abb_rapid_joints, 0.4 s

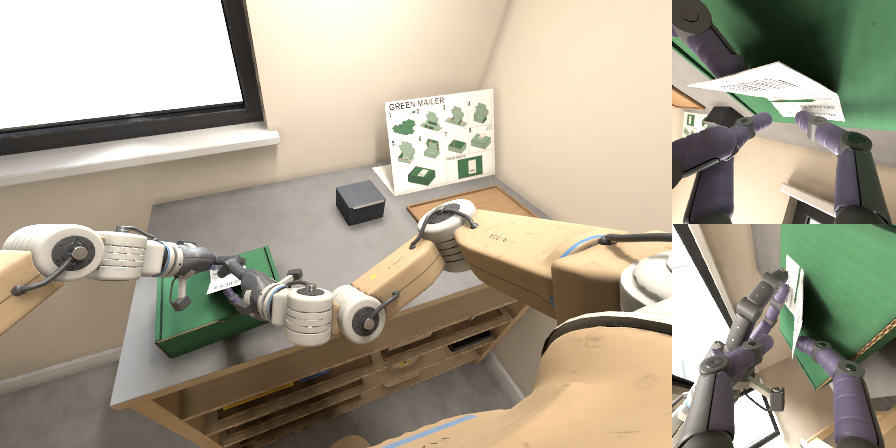R joints 58 23 -106 109 39 -61 -112, 474 -29 128, 83 38 -41, -46 7 -88, 22, tips 0 -19 146, 0 20 147. L joints 76 1 -85 49 -46 1 10, 543 -51 98, 27 -60 -76, 58 73 -36, 23, tips 0 20 145, 0 -20 147. Torso joints 575. Base. Head -32 43. Camera 87 -44 590, 62 -38 -69, -52 -85 0
T_ROB_R: MoveAbsJ [57.7,23.1,-106.4,109.4,39.1,-61.0,-111.5], vmax, fine, tool0;
T_ROB_R: g_MoveTo 22.0;
T_ROB_R: Set_thumb [0.0,-18.9,146.4];
T_ROB_R: Set_index [0.0,19.7,147.1];
T_ROB_L: MoveAbsJ [75.9,1.4,-84.8,49.5,-45.7,1.2,10.3], vmax, fine, tool0;
T_ROB_L: g_MoveTo 23.3;
T_ROB_L: Set_thumb [0.0,19.5,145.4];
T_ROB_L: Set_index [0.0,-20.4,146.6];
Set_torso [575.4];
Set_base [0.0,0.0,0.0];
Set_head [-31.5,43.1];

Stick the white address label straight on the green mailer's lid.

T_ROB_R: MoveAbsJ [57.8,23.1,-106.5,109.9,39.3,-61.3,-111.7], vmax, fine, tool0;
T_ROB_R: g_MoveTo 16.5;
T_ROB_R: Set_thumb [0.0,-18.8,146.5];
T_ROB_R: Set_index [0.0,14.1,145.2];
T_ROB_L: MoveAbsJ [75.6,0.9,-85.2,48.0,-45.5,1.9,9.8], vmax, fine, tool0;
T_ROB_L: g_MoveTo 39.5;
T_ROB_L: Set_thumb [0.0,35.5,149.4];
T_ROB_L: Set_index [0.0,-20.7,146.7];
Set_base [0.3,0.0,0.0];
